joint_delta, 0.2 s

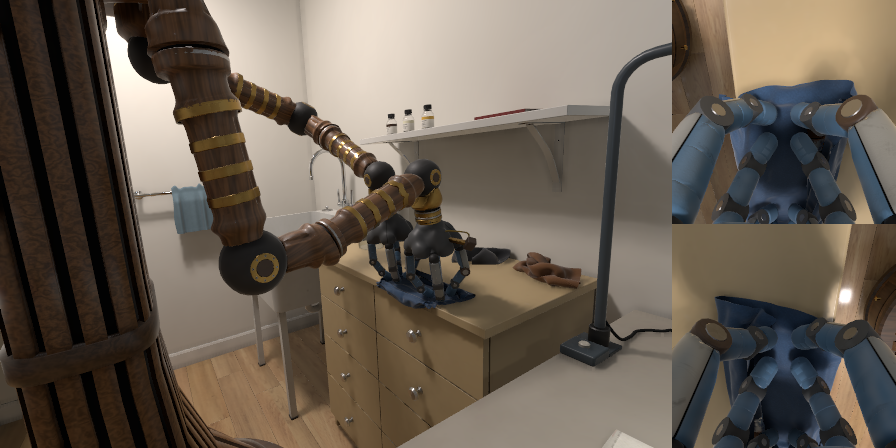R joints 14 2 -18 108 0 -100 -131, 591 -219 168, 17 0 -98, -69 71 -12, 26, tips 0 -22 179, 23 0 179, 0 23 179, -23 0 179. L joints 13 74 -119 94 59 -64 -41, 592 -61 168, 17 -1 -99, 70 71 11, 26, tips 0 22 179, 23 0 179, 0 -23 179, -23 0 179. Torso joints 464. Base. Camera 0 -781 494, 48 86 -18, 86 -50 -7

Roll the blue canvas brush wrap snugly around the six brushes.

R499498501498500505500502t500500500i503501502m500501501r500500499 L500499498499498501500502t500500500i504499502m501499501r500500500 B500500500
